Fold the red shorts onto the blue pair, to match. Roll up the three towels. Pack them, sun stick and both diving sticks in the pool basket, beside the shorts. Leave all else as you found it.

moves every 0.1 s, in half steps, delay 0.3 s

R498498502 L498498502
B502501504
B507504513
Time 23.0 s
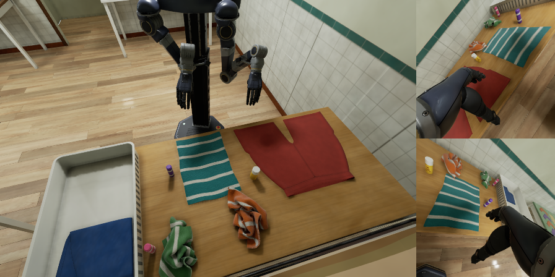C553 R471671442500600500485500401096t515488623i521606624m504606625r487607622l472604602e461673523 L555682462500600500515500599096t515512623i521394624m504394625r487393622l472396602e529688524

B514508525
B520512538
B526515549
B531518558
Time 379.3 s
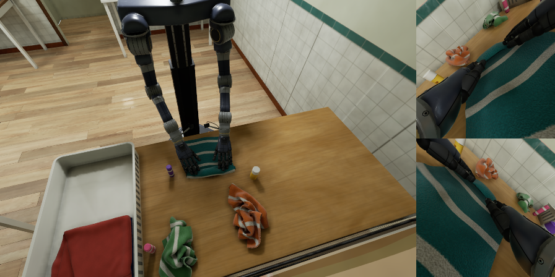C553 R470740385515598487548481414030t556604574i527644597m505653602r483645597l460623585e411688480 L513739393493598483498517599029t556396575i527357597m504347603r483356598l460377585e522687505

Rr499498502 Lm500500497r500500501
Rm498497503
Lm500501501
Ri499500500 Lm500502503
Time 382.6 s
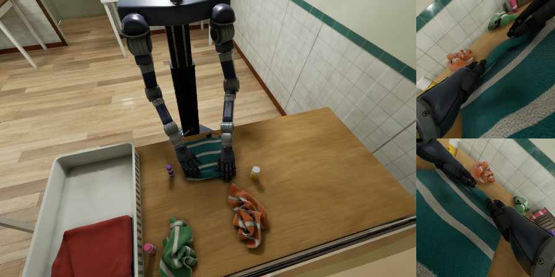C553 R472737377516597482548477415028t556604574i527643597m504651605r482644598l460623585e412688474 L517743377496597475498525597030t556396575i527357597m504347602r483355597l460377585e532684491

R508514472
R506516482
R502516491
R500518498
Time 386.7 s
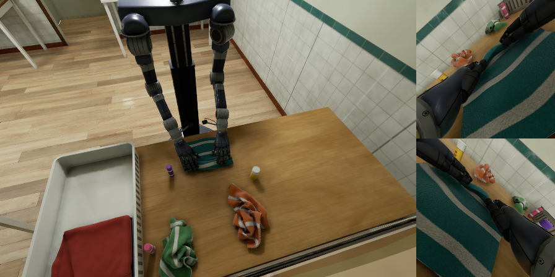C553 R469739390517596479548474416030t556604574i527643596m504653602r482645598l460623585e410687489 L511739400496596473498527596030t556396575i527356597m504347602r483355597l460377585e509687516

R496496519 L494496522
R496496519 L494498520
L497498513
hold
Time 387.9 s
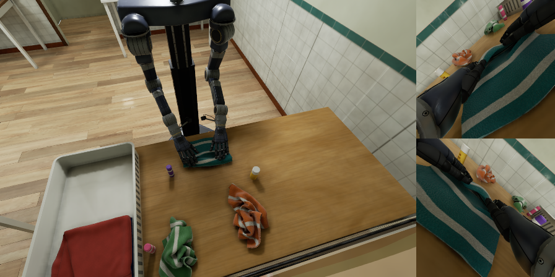C553 R467738397517596479548474416030t556604574i527643596m504653602r483645598l460623585e409686497 L509738407496596473498526596030t556396575i527356597m505346602r483355597l460377585e501685522

R494498520 L497500515
hold
R499500504 L499498504
hold
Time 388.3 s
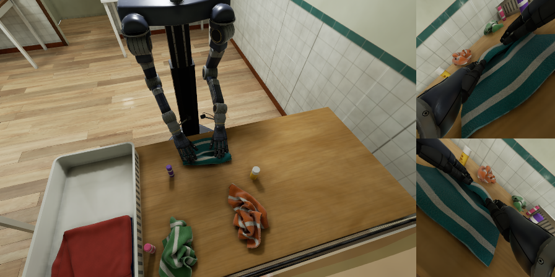C553 R466737401517596479548473416030t556604574i527643596m504653602r483645598l460623585e408684501 L508738410496596473498527596030t556396575i527356597m505346602r483355597l460377585e497684524

hold
hold
L498488500504500501500
L498476500506500501500
L502476498
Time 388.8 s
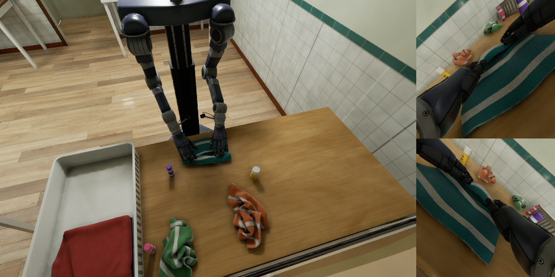C553 R466738401517596479548474416030t556604574i527643596m504653602r483645598l460623585e408684501 L508738410496596473498526596030t556396575i527356597m505346602r483355597l460377585e497684524

L503482493
L506488482
R500498502 L510492469498500500500
L510494463496500499500
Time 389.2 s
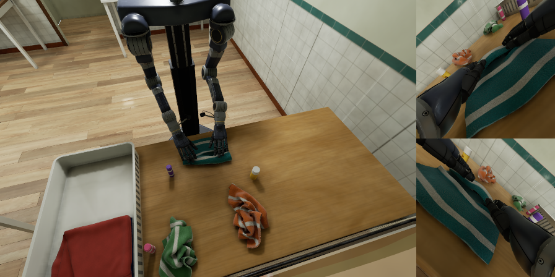C553 R466738401517596479548474416030t556604574i527643596m504653602r483645598l460623585e408684501 L508734410496597476498524597030t556396575i527357597m504347602r483355597l460377585e498684523

L510496461
L510498463
L509502465
L507504466
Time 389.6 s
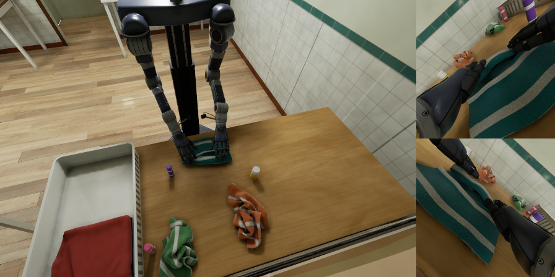C553 R466737401517596479548474416030t556604574i527643596m504653602r483645598l460623585e408684501 L510733403497597475498525597030t556396575i527357597m504347602r483355597l460377585e507687517

L509506467
L509510467498500500500
L506512470
L504506483
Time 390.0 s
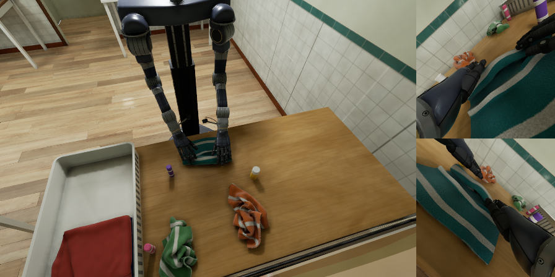C553 R466737401517596479548474416030t556604574i527643596m504653602r483645598l460623585e408684501 L512733394497597475498525597030t556396575i527357597m504347602r483355597l460377585e518688509

hold
hold
hold
hold
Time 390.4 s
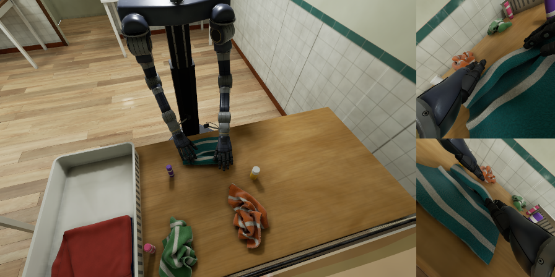C553 R466737401517596479548474416030t556604574i527643596m504653602r483645598l460623585e408684502 L514736389497597474498526597030t556396575i527357597m504347602r483355597l460377585e523687505

R499498504506500501500
R498498509511500502500
R496498511513500503500
R497498513513500503500
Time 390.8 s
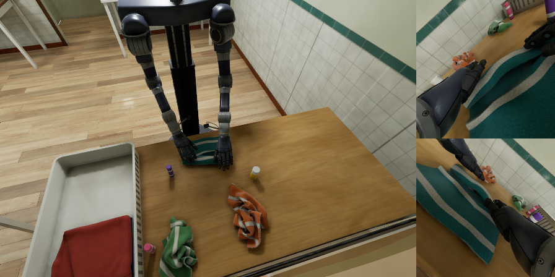C553 R466737402517597480548474416030t556604574i527643596m504653602r483645598l460623585e408684501 L514735389497596474498526597030t556396575i527357597m504347602r483355597l460377585e523687505

R497498513513500503500
R496498511513500503500
R497498507509500504500
R499500504i500500501
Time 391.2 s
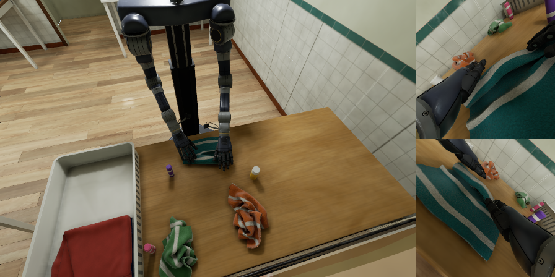C553 R465737404515598489548483414030t556604574i527644596m504654601r482645597l460623585e409685500 L514735389497597474498526597030t556396575i527357597m504347602r483355597l460377585e523687505

hold
R499502504i500499502m501499502
Rr500498501
Ri501500500
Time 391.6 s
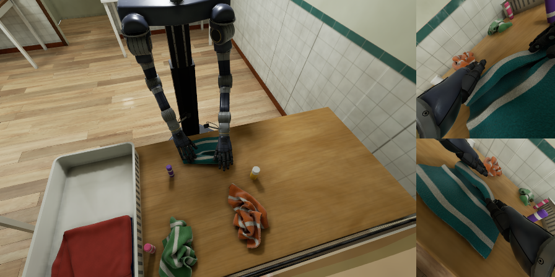C553 R465737405513599494548488413031t556604574i527644596m504654601r482646597l460623585e409685499 L514735389497597474498526597030t556396575i527357597m504347602r483355597l460377585e523687505

Ri501501499m501498502r499498502
hold
Rm501498502
R498502502i500500499
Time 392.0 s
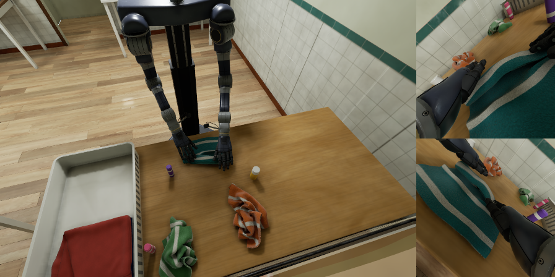C553 R464737405513599494548488413031t556604574i527644596m504654601r483645597l460623585e409685500 L514735389497597474498526597030t556396575i527357597m504347602r483355597l460377585e523687505

hold
Ri500500499m501498503
Ri500500498
Ri500500498m501497503
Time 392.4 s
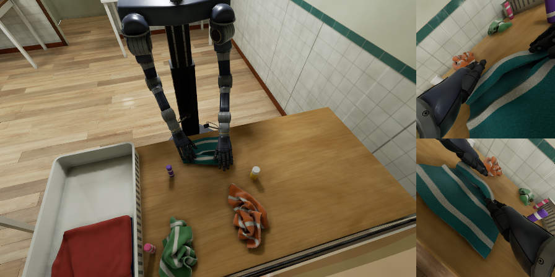C553 R464737405513599493548488413030t556604574i527644597m504654601r482645597l460623585e409685500 L514735389497597474498526597030t556396575i527357597m504347602r483355597l460377585e523687505

Ri500501496m501499500r499499502
R500504498i500502495m501499500
R502504491i500503493m500498501
R505502485i500501497r500498502
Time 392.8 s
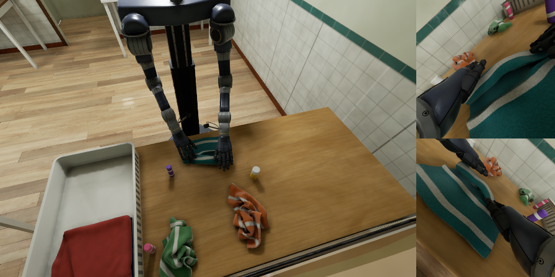C553 R464737405513599493548488413030t556604574i527644597m505653602r482645597l460623585e409685500 L514735389497597474498526597030t556396575i527357597m504347602r483355597l460377585e523687505

R504504481m500498502
R504504481i500499502
R504504483i500498503m500499502
R506502482i500498504r501500500
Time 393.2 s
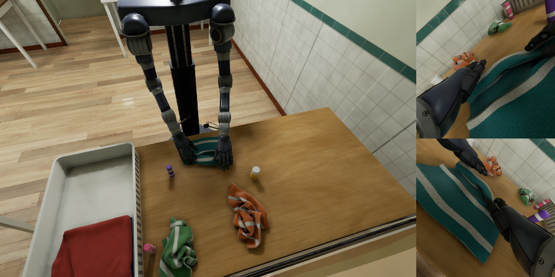C553 R465737402513599494548488413030t556604574i527645592m504652602r482644599l460623585e409686496 L514735389497597474498526597030t556396575i527357597m504347602r483355597l460377585e523687505

R506502482i500497506m500500501r501501499
R504502483m500501500
R504502483m500501499r500501499
R503500487m500501499
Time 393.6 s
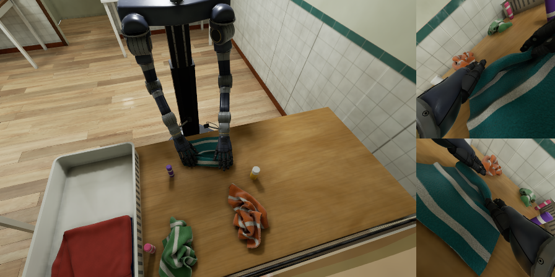C553 R467738398513599494548489413029t556604574i527644595m504652604r483644599l460623585e410687491 L514735389497597474498526597030t556396575i527357597m504347602r483355597l460377585e523687505

Rm500502497
Ri500501499m500503496
Ri500501498m500502498
hold
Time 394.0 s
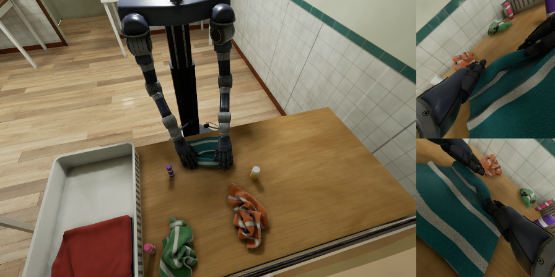C553 R467739395513599494548489413028t556604574i527642599m504652604r483645598l460623585e410687488 L514735389497597474498526597030t556396575i527357597m504347602r483355597l460377585e523687505

Rm500502497
Rm500502497
Rm500500499
Rm500499501
R500498500
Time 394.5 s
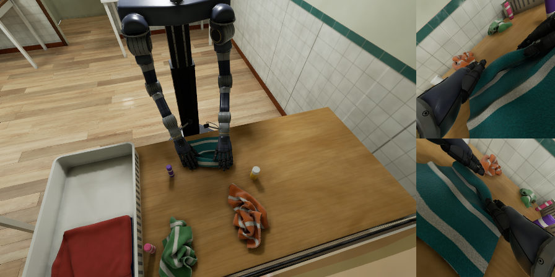C553 R467739395513599494548489413030t556604574i527643597m504654602r483645598l460623585e410687488 L514735389497597474498526597030t556396575i527357597m504347602r483355597l460377585e523687505

R500490500 L500494502
R500480500 L500488500
R500474500 L500484500
R500472498 L500482500500500502500
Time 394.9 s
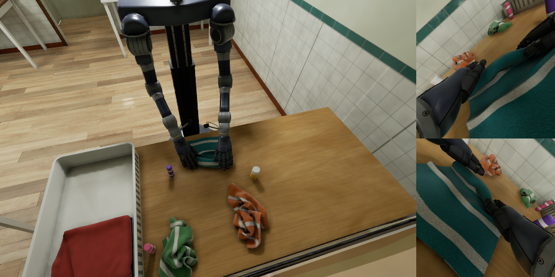C553 R467738395513599494548489413029t556604574i527643597m504653602r483645598l460623585e410687488 L514735389497597474498526597030t556396575i527357597m504347602r483355597l460377585e523687505

R501474496 L500480500502500502500
R503472493 L502478500
R503470493500506498500 L502476498504500501500
R502468491502512498500 L501474496507498505500
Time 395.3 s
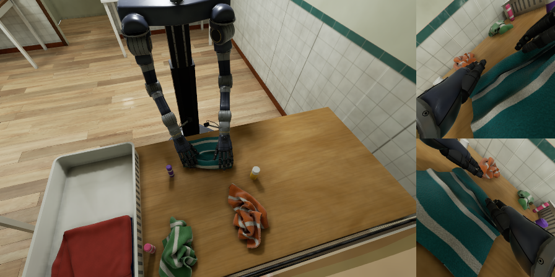C553 R467732394513599494548489413029t556604574i527643597m504653602r483645598l460623585e410687487 L514731389496597475498525597030t556396575i527357597m504347602r483355597l460377585e524687505

R505468487506520499500 L502470491510498506500
R508466480508528498500 L507468486514496507500
R510464471507530496500 L508464480516496507500
R511464467505530497500 L509462476516496507500
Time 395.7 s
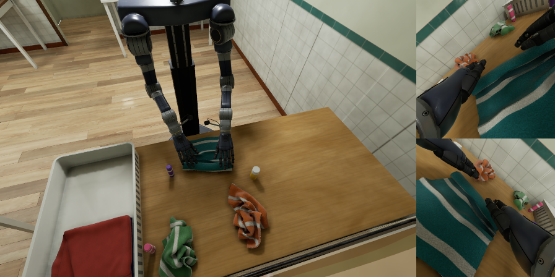C553 R468725391513599495540490409029t556604574i527643597m504653602r483645598l460623585e411688484 L514726387493598480496520598030t556396575i527357597m504347602r483355597l460377585e528686501

R512462463506530499500 L511460473516496507500e548472438
R512462463506528499500 L509460474514496507500
R507474478504518499500 L505474485509498504500
L502490498
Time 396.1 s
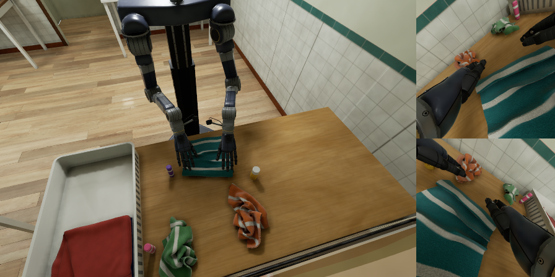C553 R471718384514599497517494402029t556604574i527643597m504653602r483645598l460623585e413688473 L516718382489599492492508599030t556396575i527357597m504347602r483355597l460377585e537682488

hold
L498498502498500500500
hold
R500500500
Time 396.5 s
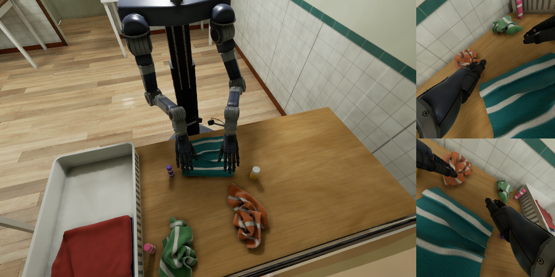C553 R472714381514599498509496400029t556604574i527643597m504653602r483645598l460623585e414687468 L517715380487599496491503600030t556396575i527357597m504347602r483355597l460377585e540680484

hold
hold
Lt503502500i500502501
Lt519519511i498510510m500507506r500502503
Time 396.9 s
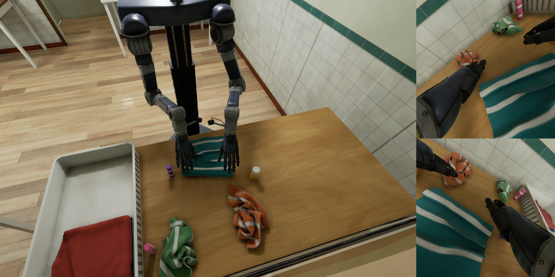C553 R472715381514599498509496401029t556604574i527643597m504653602r483645598l460623585e414687468 L517715380486599495491504600030t556396575i527357597m504347602r483355597l460377585e540680484

Lt521547529i496518516m500521516r501511510l502503504
Lt499575544i495526521m499531518r503520516l505506507
Lt456588538i496526517m499530514r504529518l508512512
Lt445569520m500522508r503525513l508512511
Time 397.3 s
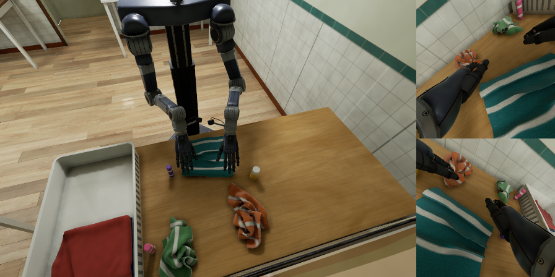C553 R472714381514599498509496401029t556604574i527643597m504653602r483645598l460623585e414687468 L517715380486599495491504600039t573415587i525366607m505356610r483358601l461378586e540680484

Lt458536505i499510505m500516504r502517508
Lt481518497r501508503l503505504
Lm500504500l502503503
Rt503498501i499499502 Lt495505498l502503502
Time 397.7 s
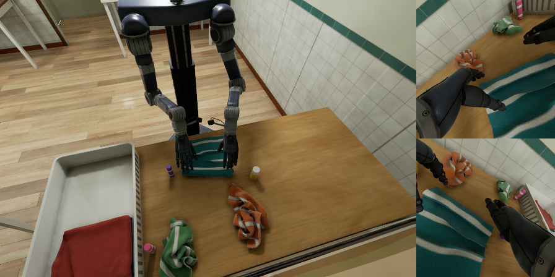C553 R472715381514599498509496401029t556604574i527643597m504653602r483645598l460623585e414687468 L517715380486599495491504600096t525504625i521392623m504389625r487390621l470391599e540680484

Rt519481511i498492509m500494506r500498502
Rt521453530i496477520m500481515r502489510l502497504
Rt499425543i495469523m500467519r503479517l505494507
Rt456411539i497477515m500468515r504475517l509488512
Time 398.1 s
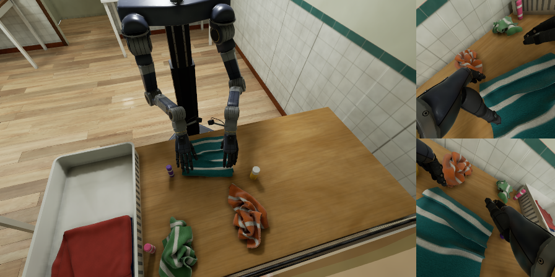C553 R472715381514599498509496401032t562599577i526641600m504652604r483644598l460623585e414687468 L517715380486599495491504600096t516512623i521396625m504393625r488393622l472395602e540680484

Rt446431520i498487507m500473508r503477512l509488511
Rt456460503i499492503r502484507
Rt480482497r501490503l503495504
Rt492493498i500498501l502497502
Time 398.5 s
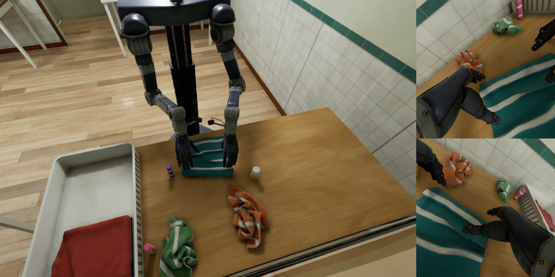C553 R472715381514599498509496401091t538505626i521610623m504613624r487617618l469612597e414687468 L517715380486599495491504600096t515512623i521396625m504393625r488393622l472395602e540680484

Rt496497499l501497502
hold
Rl500499501
hold
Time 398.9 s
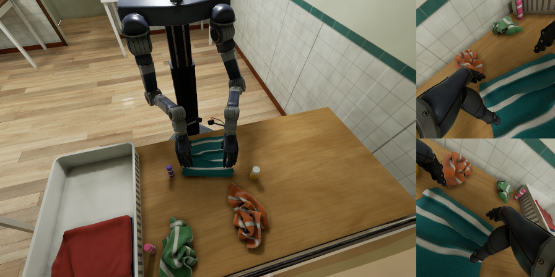C553 R472715381514599498509496401096t517488623i521607624m505606625r488607621l472605601e414687468 L517715380486599495491504600096t515512623i521396625m504393625r488393622l472395602e540680484

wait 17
R498500511500498498500t500505502i500495502m499495500r500494500l500497502 L496498519500498500500t500489501i500505500m500505500r500505500l500504502
R496500519502496498500t500512501i500488501m499488500r500487500l501491505 L494498536500496502500t500482501i500512500m500512500r500512500l500509505
R495498524t500512501i500489501m500488500r500487500 L493498542502496502500t500484501i500510500m500513500r500512500
R495498524502496500500t500511501i500489500m500488500r500487500l501491504 L494498540t500486500i500507498m500512500r500512500
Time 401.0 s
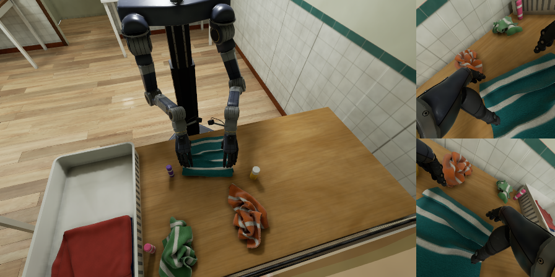C553 R472715381514599498510496401096t515488623i521606624m504606625r488606621l472604602e414687468 L517715381486599495491504600096t515512623i521396625m504394625r488393622l472395602e539680485

R495502524t500507500i500489500m500488500r500487500l500491503 L494502538502498502500t500487500i500509499m500512500r500512500l501509503
R494502522502498500500i500489500m500488500r500487500l500491502 L494502536500496502500t500488500i500512500m500512500r500512500l501511503
R495502524502496498500t499502498i500490500m500488500r500488500l500488501 L494502536500496502500t500489500i500513500m500512500r500512500l500510502
R495502526502496498500t499509500i500489500m500488500r500489500l500488500 L492502537502496502500t500497500i500512500m500512500r500512500l500513500
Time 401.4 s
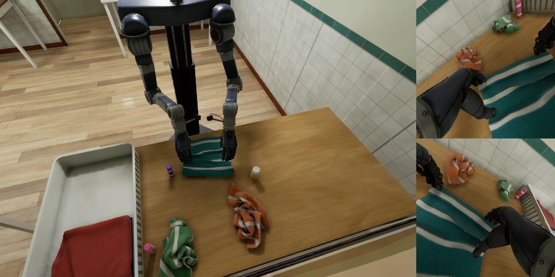C553 R471715386515599499513497401073t516503627i521591626m504591625r488589621l473593608e413688473 L516715389486599496488503599066t515491624i521410625m504409625r488409622l472404607e535684493

R495502526502496500500t500512500i500489500m500495500r500495500l500490500 L494502536502496502500t500499500i500505500m500506500r500505500l500511500
R495502526502496500500t500511500i500494500m500494500r500496500l500496500 L494502536t500499500i500505500m500505500r500505500l500504500
R495502526t500510500i500497500l500497500 L495502536502496500500m500503500r500503500l500503500
R494504528502496500500t500503499i500497499 L493502534502496502500t500497500
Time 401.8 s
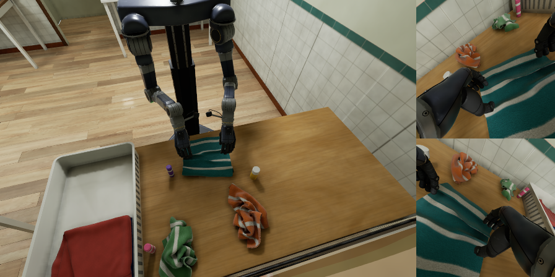C553 R470715391517599501515498401051t515509625i521576626m504575626r488574621l472578609e412688477 L514715397484599496485502599040t515480624i521426625m504425625r488425622l472421609e528686501

R494502528t501511498i500492498m500496499l500499500 L493502534502496502500
R494504528502496498500t500501500i500499500m500499500 L493504534t500492499i500504500m500502500l500501500
R494506530t500507499i500498500m500498499 L493506534500498500500t500499500i500501500m500501500
R493510532t500499501i500504501m500502500 L494510536i501499500
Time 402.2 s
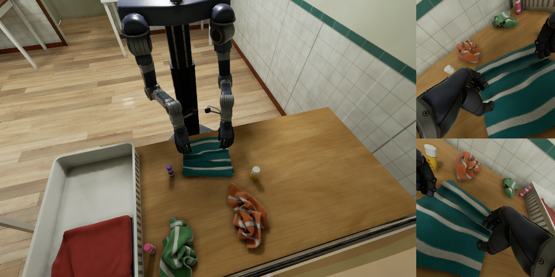C553 R469716397517599503518500402036t515520624i521570625m504571625r488571621l472574609e410688483 L513716405483599497482500598035t515479624i520429625m504429625r488428622l472426609e520688508

R494516536 L494516538m500499500
R494520536 L494520536i500499500
R496522529t500499500 L495522526
R498524519 L496524517
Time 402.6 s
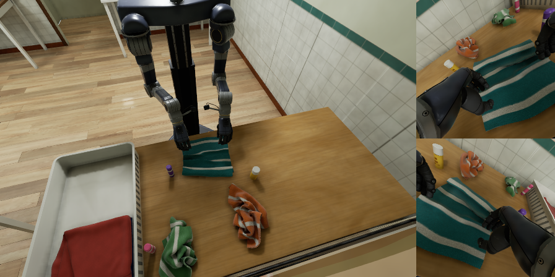C553 R468718403518598503519500402030t515524624i521569625m504570625r488571621l472574609e409687491 L512718412483598496481500598032t515476624i521430625m504430625r488428622l472426609e508687516

R498526509 L498526509
R498526502 L499526504e484496503
R498524502 L500524502
R498522502 L498520502
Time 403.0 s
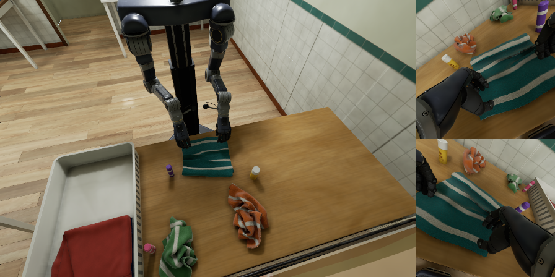C553 R467723409518598503519500402033t515523624i521571625m504571625r488571621l472574609e407686496 L510723417483598497481500598033t515477624i521429625m504429625r488428622l472426609e501686520

R498518502 L498518502
R500514502 L500516502
R500508502
hold
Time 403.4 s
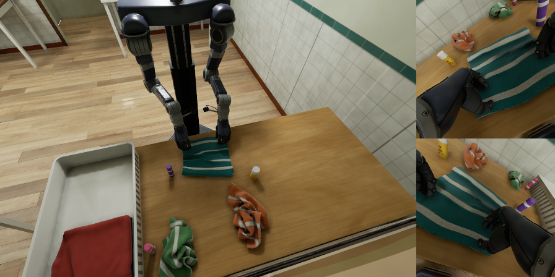C553 R467729409518598504519500402033t515523624i521571625m504571625r488571621l472574609e407685497 L510728417483599497481500598033t515477624i521429625m504429625r488428622l472426609e499685521

hold
R500500502 L498500500
R500502502 L498502500
R500506502
R500508502m500500501 L500504502
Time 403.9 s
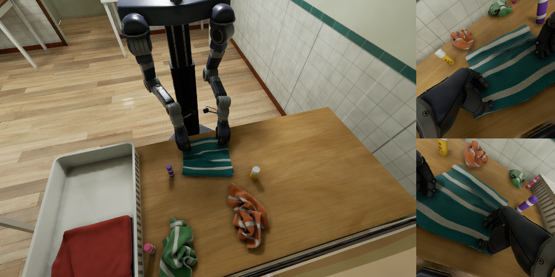C553 R467730409518598503519500402033t515523624i521571625m504571625r488571621l472574609e407685497 L511730417483599497481500598033t515477624i521429625m504429625r488428622l472426609e499685521

L498506502
R501506504m500501501r500501501
Rr499502501
R501508504m500502501
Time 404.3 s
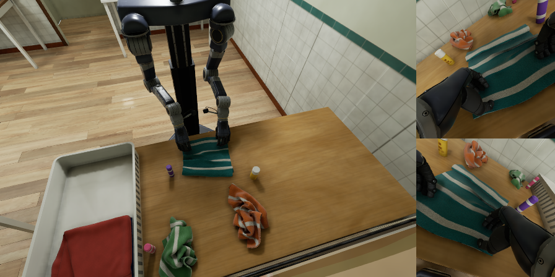C553 R467731409518598503519499402033t515523624i521571625m504570625r488571621l472574609e407685497 L510731417483599496481500598033t515477624i521429625m504429625r488428622l472426609e499685521

Lt499501500
hold
Lm500500501
Rt500504500i500495500m500497501r500497500l500496500 Lt500497500i500503500m500503500r500504500l500504500
Rm500496500r500495500l500495500 L498504502t500496500i500504500m500504500r500505500l500505500
Rt500504500i500494500m500495500 L498506502t500496500i500504500m500505500r500505500l500505500
Rt500504500i500494500m500495500r500495500l500495500 Lt500496500i500504500m500504500r500505500l500505500
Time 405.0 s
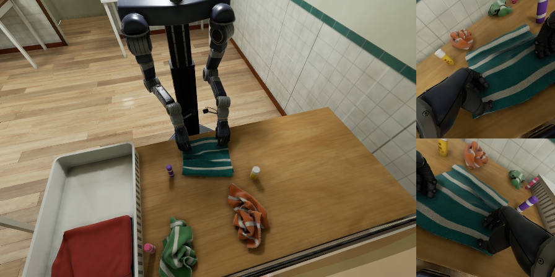C553 R467731409518598502519499402031t515523624i521570626m504570625r487570621l472573609e407685497 L510731417483599496481501598032t515477624i521430625m504430625r488429622l472427609e499685521

Rt500504500i500494500r500495500l500495500 Lt500496500i500504500m500504500r500505500l500505500
Rt500504500i500494500m500496501l500494500 Lt500496500i500504500m500504500r500505500l500505500
Rt499504500i500494500m500496501r500496500l500494500 Lt500496500i500504500m500504500r500505500l500506500
R499510504t499504500i500494500m500496501r500496500l500494500 Lt500496500i500504500m500504500r500505500l500506500
